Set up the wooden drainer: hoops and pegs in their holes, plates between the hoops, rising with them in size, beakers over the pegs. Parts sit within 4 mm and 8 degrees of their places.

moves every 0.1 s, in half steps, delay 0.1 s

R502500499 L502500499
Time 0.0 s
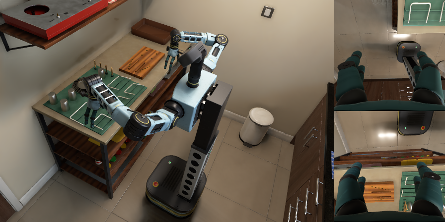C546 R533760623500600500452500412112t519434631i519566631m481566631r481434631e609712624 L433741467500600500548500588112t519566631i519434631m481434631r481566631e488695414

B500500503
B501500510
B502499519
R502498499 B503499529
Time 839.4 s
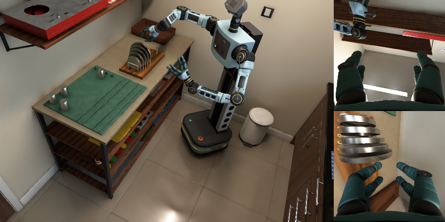C546 R481751691436571530436430531030t519477631i519523631m481523631r481477631e549719743 L544741603441430541440503420112t519566631i519434631m481434631r481566631e648772554

L611446460532512539500e543490491
L601454465527512534500e536490493
L585464470524510529500e529492495
L557476480
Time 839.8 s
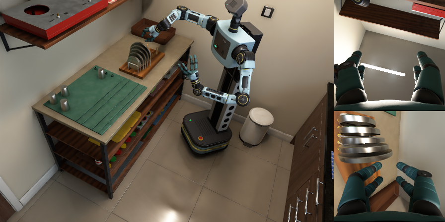C546 R481751691436571530436430531030t519477631i519523631m481523631r481477631e549719743 L561733597458415532435504424112t519566631i519434631m481434631r481566631e655771552

L530488491509504511500
hold
hold
hold
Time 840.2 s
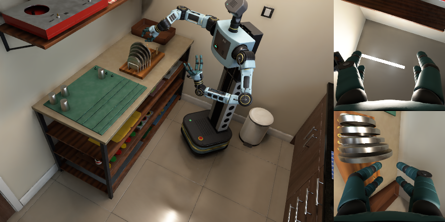C546 R480751691436571530436430531030t519477631i519523631m481523631r481477631e549719743 L564732595462412530433504426112t519566631i519434631m481434631r481566631e656770552

hold
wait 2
R503500503
hold
hold
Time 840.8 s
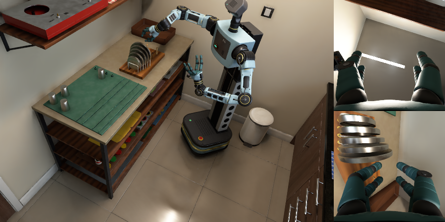C546 R481751692436571530436430531030t519477631i519523631m481523631r481477631e549719744 L564732595462412529433504426112t519566631i519434631m481434631r481566631e656770552

hold
hold
R497490478498500493500t500506500i500495500m500494500r500505500
R488484452494500486500
R479482420490500478500t500506500i500495500m500494500r500505500
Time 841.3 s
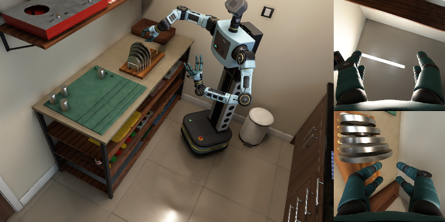C546 R480750690438572530435431531025t519480631i519521631m481521631r481479631e548719740 L564732595463412529433504426112t519566631i519434631m481434631r481566631e656770552

R473486399488500473500t500504500i500495500m500495500r500505500
R474500391486500470500t500503499i500496499m500495499r500504499
R476522396486498472500t500504498i500494498m500494498r500505498
R481556414488498477500t500501500i500499500m500499500r500501500
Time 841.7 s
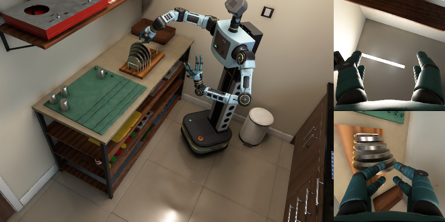C546 R475750674450583525425444536014t519485631i519515631m481514631r481485631e542717723 L564732595462412529433504426112t519566631i519434631m481434631r481566631e656770552

R485586436491498482500 L504498501
R486598460493500489500m500502501
R486594477494500492500
R488570490
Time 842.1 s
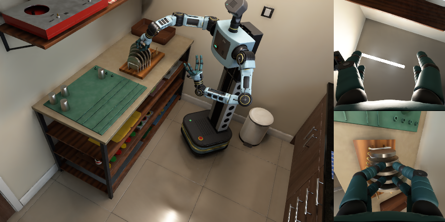C546 R472763663459589520420454538013t519486631i519515631m481514631r481485631e541722713 L564732595462412529433504426112t519566631i519434631m481434631r481566631e656770552

R492544498
R495522503
hold
hold
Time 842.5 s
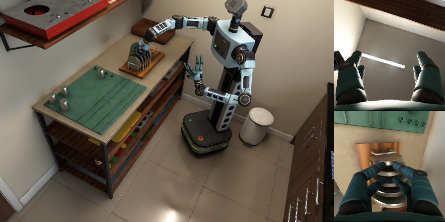C546 R471770662460590519419456539013t519486631i519515631m481514631r481485631e541724712 L564732595462412529433504426112t519566631i519434631m481434631r481566631e656770552

hold
hold
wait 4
R501508504
R497518510501500503500
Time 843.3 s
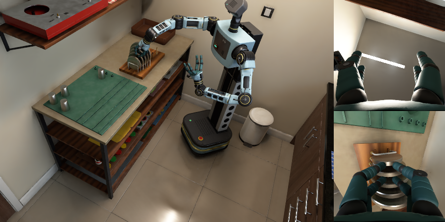C546 R470771663460590519419456538013t519486631i519515631m481514631r481485631e541725712 L564732595462412529433504426112t519566631i519434631m481434631r481566631e656770552

R494524513
R494524513
R496518513
R500510513
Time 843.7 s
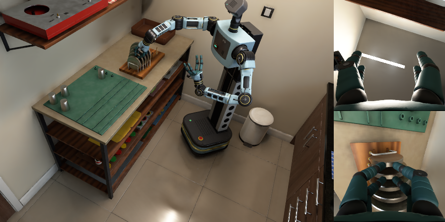C546 R469775665459589520419455538013t519486631i519515631m481514631r481485631e541726713 L564732595462412529433504426112t519566631i519434631m481434631r481566631e656770552

R505504512
R507500511
R507500511
R506500508
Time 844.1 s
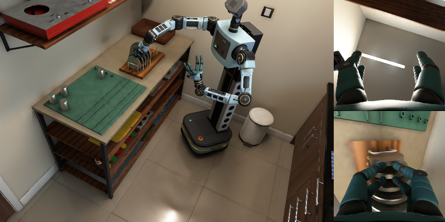C546 R470776666459589520420455538013t519486631i519515631m481514631r481485631e541727715 L564732595462412529433504426112t519566631i519434631m481434631r481566631e656770552

R506500508
hold
R506498508
hold
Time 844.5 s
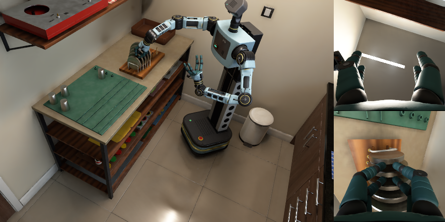C546 R470776667459589520419455538013t519486631i519515631m481514631r481485631e541727716 L564732595462412529433504426112t519566631i519434631m481434631r481566631e656770552

R506498508
R504498508
R504498508
R504498508
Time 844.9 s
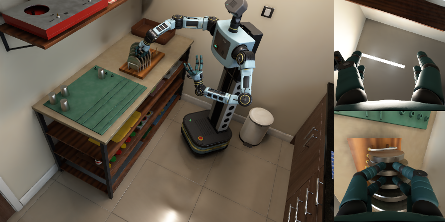C546 R471776668459589520420455538013t519486631i519515631m481514631r481485631e541727717 L564732595462412529433504426112t519566631i519434631m481434631r481566631e656770552

R506498506
R506500508
R506500508
R506500508
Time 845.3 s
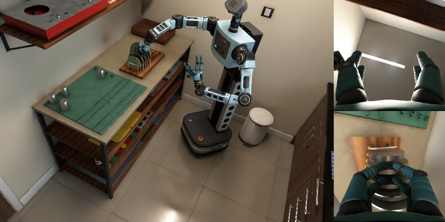C546 R471776669459589520420455538013t519486631i519515631m481514631r481485631e541727719 L564732595463412529433504426112t519566631i519434631m481434631r481566631e656770552

R504498508
R504498508
R504498508r500501500
R506498506
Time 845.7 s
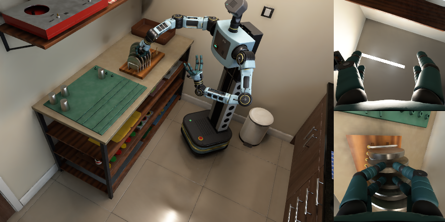C546 R471776670459589520419455538013t519486631i519515631m481514631r481485631e542727720 L564732595462412529433504426112t519566631i519434631m481434631r481566631e656770552

R506498508
R506498508
R506498508r500500501
hold
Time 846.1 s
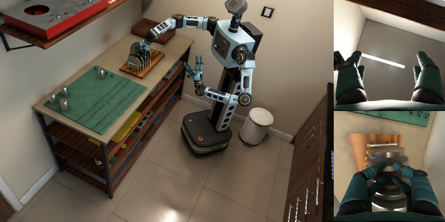C546 R472775671459589520420455538013t519486631i519515631m481514631r481486631e542727721 L564732595462412529433504426112t519566631i519434631m481434631r481566631e656770552

R505500506
R503500503
R502500501
R501498498
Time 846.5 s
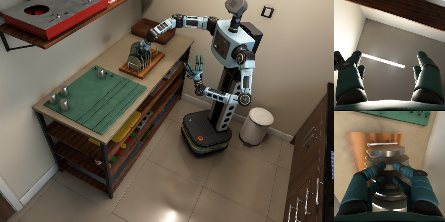C546 R472776672459589520419455538013t519486631i519515631m481514631r481486632e542727722 L564732595462412529433504426112t519566631i519434631m481434631r481566631e656770552

R499498496r500499499
R499498496
R499498496
R499498496
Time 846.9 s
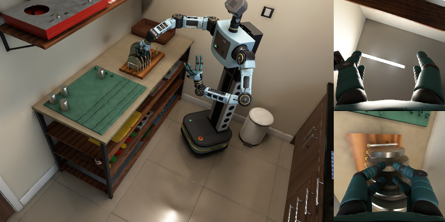C546 R472776671459589520419455538013t519486631i519515631m481514631r481485631e542727721 L564732595462412529433504426112t519566631i519434631m481434631r481566631e656770552

R499498496
R499498496
R499498496
R500498494
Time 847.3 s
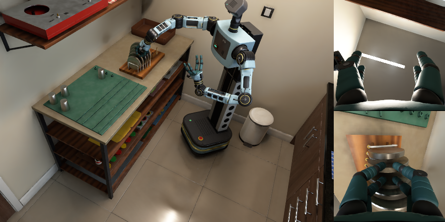C546 R471775670459589520419455538013t519486631i519515631m481514631r481485631e542727719 L564732595462412529433504426112t519566631i519434631m481434631r481566631e656770552

R500500494
R500500494
R499500496
R499498496
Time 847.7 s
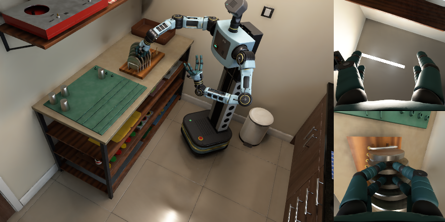C546 R471776669459589520419455538013t519486631i519515631m481514631r481485631e541727718 L564732595462412529433504426112t519566631i519434631m481434631r481566631e656770552

hold
R501498496
hold
R501498498
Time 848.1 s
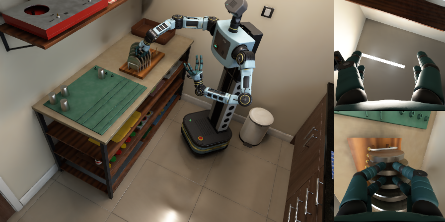C546 R471776668459589520419455538013t519486631i519515631m481514631r481485631e541727717 L564732595462412529433504426112t519566631i519434631m481434631r481566631e656770552

R501498498
R501498498
R501500498
R501500498
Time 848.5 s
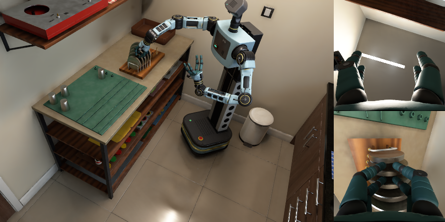C546 R470775667459589520419455538013t519486631i519515631m481514631r481485631e541727716 L564732595462412529433504426112t519566631i519434631m481434631r481566631e656770552

R501500498
R501498498
R501498498
R501498498
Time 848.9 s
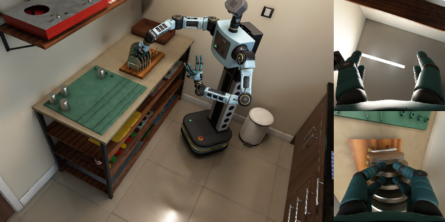C546 R470776667459589520419455538013t519486631i519515631m481514631r481485631e541727716 L564732595462412529433504426112t519566631i519434631m481434631r481566631e656770552

R501498498
R501498496
hold
hold
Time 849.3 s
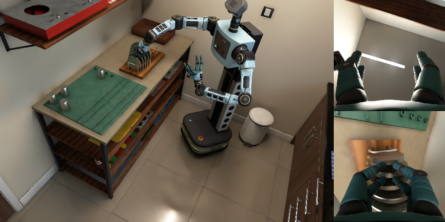C546 R470775666459589520419455538013t519486631i519515631m481514631r481485631e541726715 L564732595462412529433504426112t519566631i519434631m481434631r481566631e656770552

R501500498
hold
hold
R502498501
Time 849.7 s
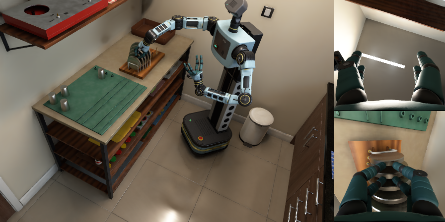C546 R469776666459589520419455538013t519486631i519515631m481514631r481485631e541726714 L564732595462412529433504426112t519566631i519434631m481434631r481566631e656770552

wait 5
R500498494t500491500i500508500m500509500r500492500 L477510512492498493500
R498496487 L451522522483494486500
R499484477i500507500 L426534533476492478500
R505468472 L410544539471490472500
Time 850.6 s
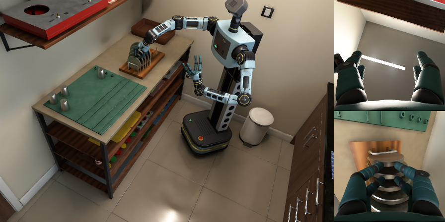C546 R469775664459589520419455538028t519477631i519522631m481522631r481478631e541726712 L558735598457417535435502424112t519566631i519434631m481434631r481566631e653771553

R519440468 L402550544469490467500
R530414472 L399556548467492464500
R533398488 L398558550468492463500
R530394512 L400562550468492461500
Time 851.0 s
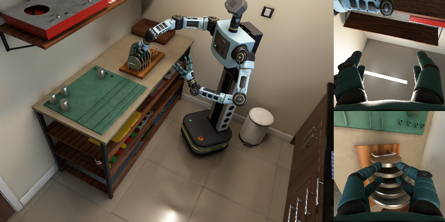C546 R472763659459589519419454538030t519477631i519523631m481523631r481477631e541721710 L541744606441433545439500421112t519566631i519434631m481434631r481566631e645772555

R524406543 L403564555469494459500
R519424571 L405566560469494459500
R519450598 L410566566470496457500
R522474616 L414566571472498455500
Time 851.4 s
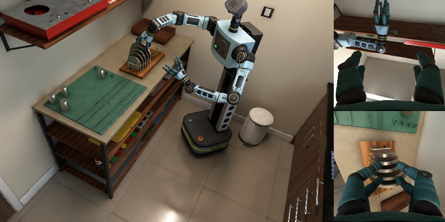C546 R476750668458589519420454538030t519477631i519523631m481523631r481477631e542716720 L524755616428456553441500419112t519566631i519434631m481434631r481566631e635773558

R523496625 L423566578474500456500
R525508619 L432564583474502456500
R520512595 L444564591475504454500
R515512566 L455562597477506455500
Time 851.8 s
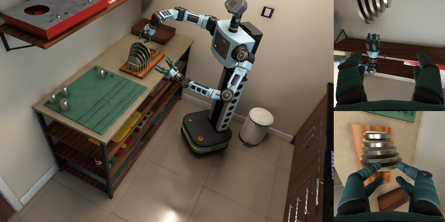C546 R479749685458589519420454538030t519477631i519523631m481523631r481477631e546717737 L513765628421478558441502419112t519566631i519434631m481434631r481566631e623771562

R510508535 L467560603477508455500
R506504514 L477558606477510455500
L492558611477512455500
L503556610476512457500e427460540
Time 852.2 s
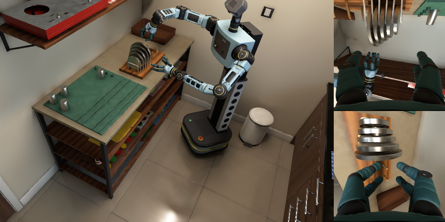C546 R480751691459589519420455538030t519477631i519523631m481523631r481477631e548718741 L507777648423509563437507422112t519566631i519434631m481434631r481566631e611766567

L515548604479512462500e437464541
L522540591481510469500e448470538
L519526560486508479500e462476526
Le479484514
